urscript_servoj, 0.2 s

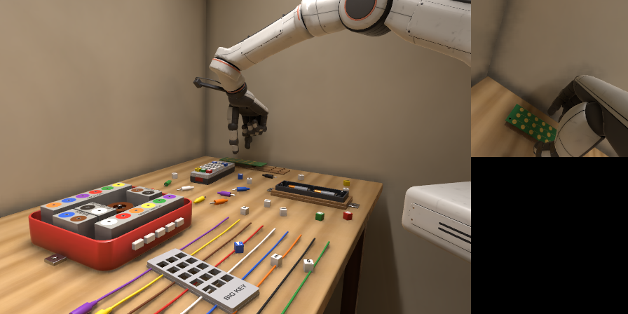R joints -27 62 48 -63 77 70, 821 240 73, 2 -2 -100, 66 -75 3, 39, tips 21 25 177, 21 108 178, 9 62 105, -14 57 93, -31 55 85. Torso joints 493. Base. Camera -249 635 281, 92 -32 -21, -32 -95 3
servoj([-0.4698, 1.0777, 0.8440, -1.1065, 1.3445, 1.2240])
rq_move(182)
set_thumb([0.021, 0.025, 0.177])
set_index([0.021, 0.108, 0.178])
set_middle([0.009, 0.062, 0.105])
set_ring([-0.014, 0.057, 0.093])
set_little([-0.031, 0.055, 0.085])
set_torso([0.493])
set_base([0.000, 0.000, 0.0000])

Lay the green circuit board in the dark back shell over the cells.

servoj([-0.4655, 1.0920, 0.8413, -1.1055, 1.3303, 1.2342])
set_middle([0.009, 0.061, 0.105])
set_little([-0.030, 0.055, 0.084])
set_base([0.000, 0.000, 0.0001])
